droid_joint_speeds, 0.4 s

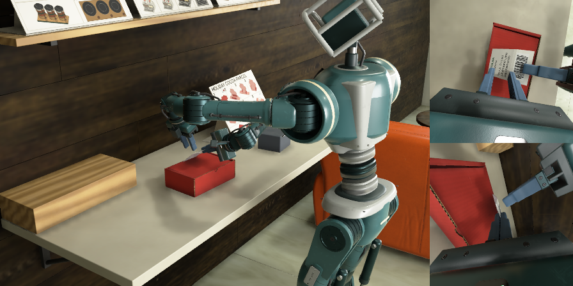R joints 76 -6 -108 83 12 -86 18, 535 112 141, 91 1 -41, 41 0 91, 0. L joints 89 30 -101 62 117 -67 -64, 591 138 150, 1 -42 -91, -100 0 0, 30. Torso joints 477. Base. Camera -701 1443 830, 63 -70 -34, -75 -66 -1

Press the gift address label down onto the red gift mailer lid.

[-0.14, -0.05, -0.10, -0.05, -0.11, -0.03, 0.11, 1.00, -0.17, -0.16, -0.09, -0.13, 0.01, 0.21, -0.03, 0.73, 0.001, 0.000, 0.000, 0.000]
